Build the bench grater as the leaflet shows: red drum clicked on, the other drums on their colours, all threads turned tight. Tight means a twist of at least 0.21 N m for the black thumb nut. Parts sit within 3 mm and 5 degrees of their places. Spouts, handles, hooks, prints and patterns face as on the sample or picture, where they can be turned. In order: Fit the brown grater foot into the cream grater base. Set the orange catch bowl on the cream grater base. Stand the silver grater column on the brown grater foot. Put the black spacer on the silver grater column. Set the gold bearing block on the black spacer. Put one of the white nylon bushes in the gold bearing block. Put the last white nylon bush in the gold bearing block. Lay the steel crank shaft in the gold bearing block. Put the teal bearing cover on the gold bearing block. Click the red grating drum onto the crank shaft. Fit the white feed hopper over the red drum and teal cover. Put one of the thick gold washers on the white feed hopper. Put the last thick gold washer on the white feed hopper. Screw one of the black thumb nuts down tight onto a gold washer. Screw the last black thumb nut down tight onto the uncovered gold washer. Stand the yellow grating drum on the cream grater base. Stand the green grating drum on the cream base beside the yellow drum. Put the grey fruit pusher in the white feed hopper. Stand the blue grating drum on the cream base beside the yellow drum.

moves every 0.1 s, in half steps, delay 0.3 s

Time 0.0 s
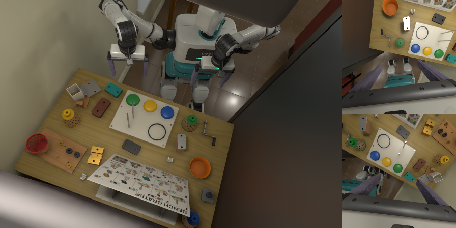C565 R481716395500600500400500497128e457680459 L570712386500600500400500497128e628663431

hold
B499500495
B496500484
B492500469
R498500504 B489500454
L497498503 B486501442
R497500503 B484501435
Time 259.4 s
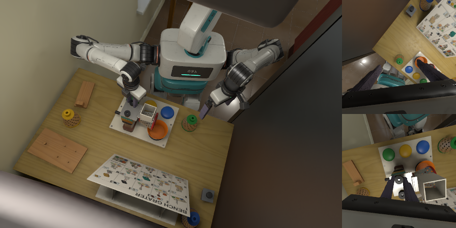C565 R485743372499600500571500430030e429700415 L574705350500600500414500448128e625663399

R500500500500496500500
hold
hold
hold
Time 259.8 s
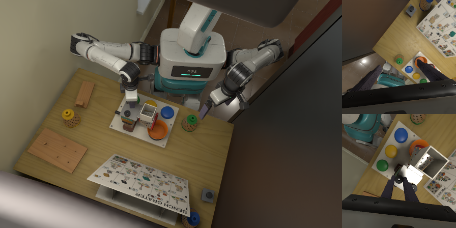C565 R484743371499600500504500400033e429698416 L574705350500600500414500448128e625663399

hold
R500500500500458500500e500500500
R500500500500416500500
R500500500500402500500
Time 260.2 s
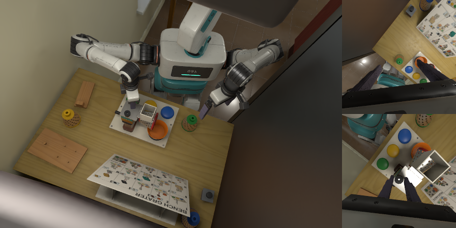C565 R485743371500600500523500403038e429699416 L574705350500600500414500448128e625663399

R500500500500400500500e498508494
R500500500502400499500
R500500500502400499500
R500500500500400500500
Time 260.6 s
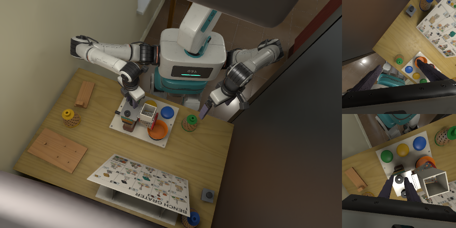C565 R485743371499600500574500433038e428700415 L574705350500600500414500448128e625663399

R500500500500400500500e498506497
R500500500500400500500
R500500500499400498500
R500502500502400499500e499508496
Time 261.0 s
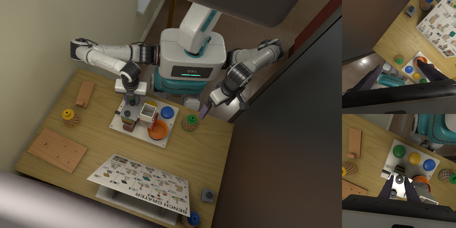C565 R485743371499600500600501503038e428702413 L574705350500600500414500448128e625663399

R500500500500400500500
R500498500500400500500
R500500500500400500500
R500500500502400499500e499504496
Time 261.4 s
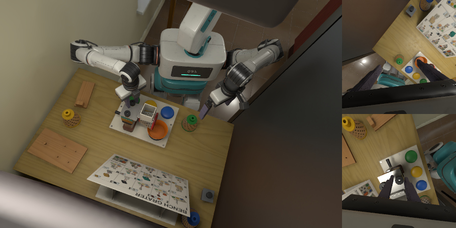C565 R485743371500600500570500571038e428704412 L574705350500600500414500448128e625663399

R500500500502400499500
R500500500500400500500
R500502500500400500500
R500500500500400500500e500504497
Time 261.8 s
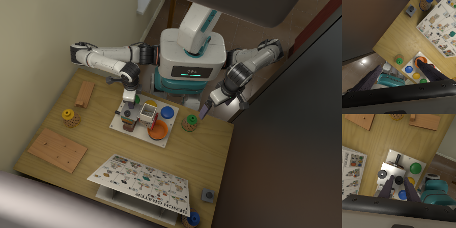C565 R485743371500600500501500600038e428705410 L574705350500600500414500448128e625663399

R500500500500400500500
R503500500500400500500
R500500500500400500500
R500500500500400500500e500502497
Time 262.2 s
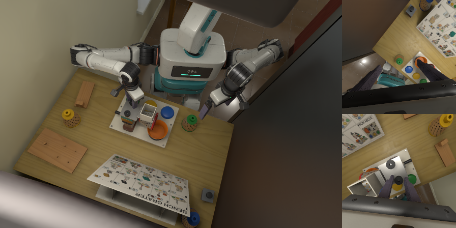C565 R485743371499600500432500573038e428707409 L574705350500600500414500448128e625663399

R500500500502400499500
R500500500500400500500
R500500500500406500483
R500500500500438500500
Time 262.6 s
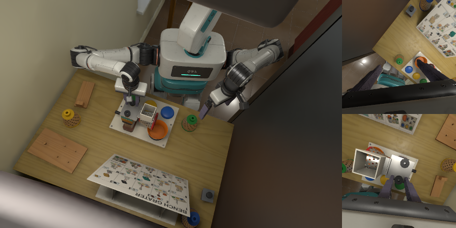C565 R485743371500600500400500505038e428708408 L574705350500600500414500448128e625663399

R500500500500470500500
hold
hold
hold
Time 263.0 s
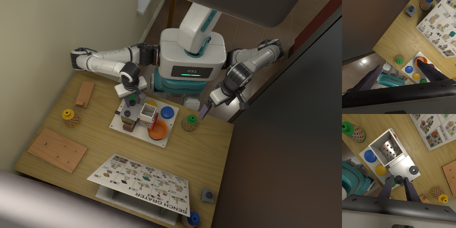C565 R485743372500600500413500451030e428710406 L574705350500600500414500448128e625663399

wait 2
R497500500501544502500e499490508
R497500500501590502500
R500500500500500500500
hold
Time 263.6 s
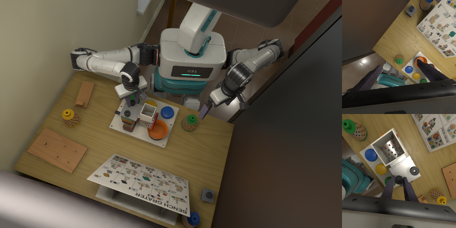C565 R485743372500600500412500452029e428710406 L574705350500600500414500448128e625663399

hold
hold
hold
hold
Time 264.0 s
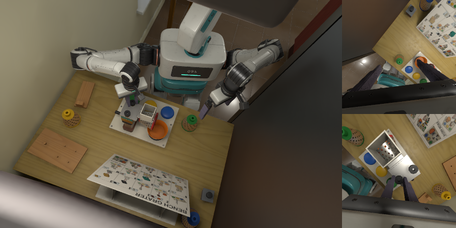C565 R485743372500600500409500459028e428710406 L574705350500600500414500448128e625663399

R500500500500508500500
R500500500500514500500
R500500500500516500500
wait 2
R500500500500506500510
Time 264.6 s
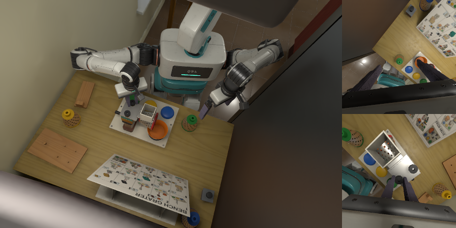C565 R485743372500600500407500462028e428710406 L574705350500600500414500448128e625663399

hold
hold
hold
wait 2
R500500500500502500500
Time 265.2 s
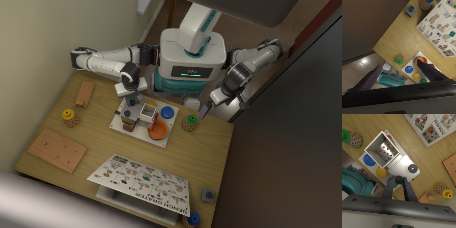C565 R485743372500600500407500464032e428710406 L574705350500600500414500448128e625663399

hold
hold
R500496500
R500490500500498500500
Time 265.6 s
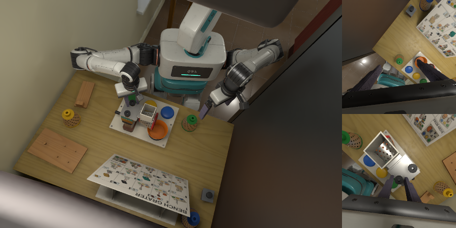C565 R485743372500600500406500466038e428710407 L574705350500600500414500448128e625663399

R500482500e504482505
R500476500500500500500e504474509
R500472500500504500500e506474508
R500472500500506500500e508474507
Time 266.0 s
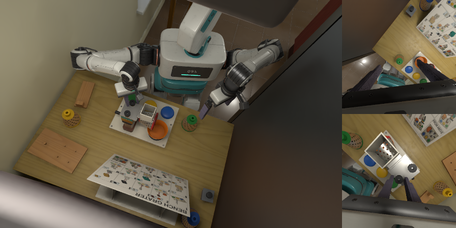C565 R485742371500600500406500465038e428709406 L574705350500600500414500448128e625663399

R500478500500506500500e505480506
R500486500500506500500e504486505
R500494500500504500500
R500498500
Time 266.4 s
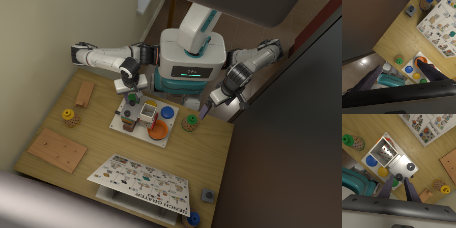C565 R485736371500600500405500468038e429704408 L574705350500600500414500448128e625663399

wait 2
B499500500
B492500503
B480500509
B465500515
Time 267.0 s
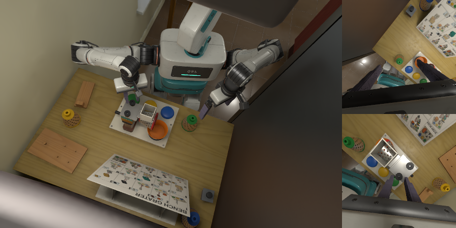C565 R485734372500600500404500470038e430702409 L574705350500600500414500448128e625663399

B453499519
B445499522
B442499524
B442499524
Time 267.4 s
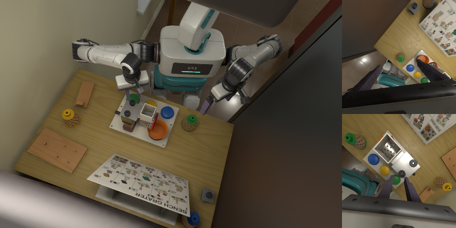C565 R487735377500600501405500468038e431702414 L576705358500600501416500446128e626663409

B446498523
B454499520
B465499515
B479500509
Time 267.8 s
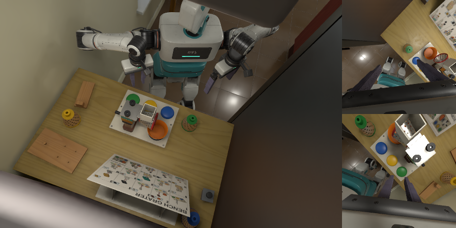C565 R491734398500600500408500461038e432702430 L581705386500600500420500440128e627663439

hold
hold
hold
hold
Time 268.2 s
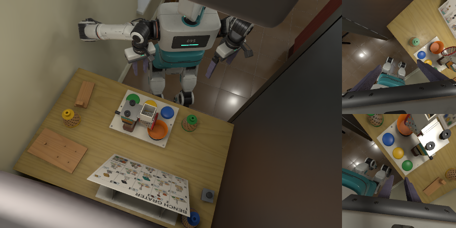C565 R493734412500600500410500457038e432702440 L583705404500600500423500437128e627663459

hold
hold
hold
R490504494500506500510
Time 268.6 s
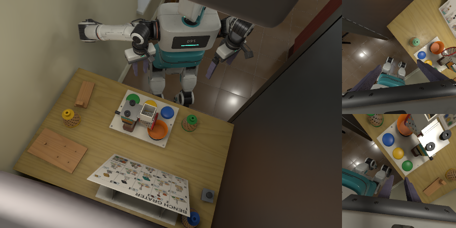C565 R493734411500600500410500457038e432702440 L584705403500600500423500437128e627663459

R475506488499514503500e492502514
R456512478499524503500e485502527
R440518469497534504500e481508531
R424524462497544506500e479514532
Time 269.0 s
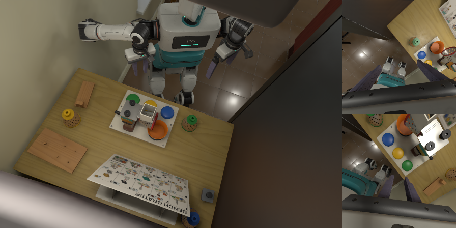C565 R492735411500600500409500459038e432702440 L584705403500600500423500437128e627663459

R414526456496550509500e481514528
R410526453495552507500e484516525
R409528454495554507500e486520519
R409528454493554508500e489520513
